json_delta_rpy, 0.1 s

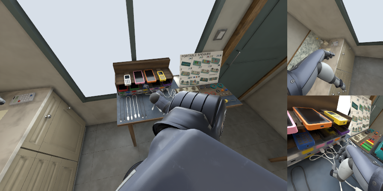R 349 -540 37, 40 -11 -91, -17 -99 4, 8, tips 17 31 107, 18 64 108, 6 44 74, -10 40 66, -21 39 59. L 607 60 454, 0 0 -100, -100 0 0, 96, tips 15 12 123, 21 -106 124, 4 -106 125, -13 -107 122, -28 -104 102. Base. Head -53 50. Camera 96 -62 691, 39 -51 -76, -79 -61 0

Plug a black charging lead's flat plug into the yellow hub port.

{"right": {"position": {"x": -7.6, "y": 3.7, "z": 1.1}, "rotation": {"roll": 0.1, "pitch": -0.1, "yaw": 8.3}}}
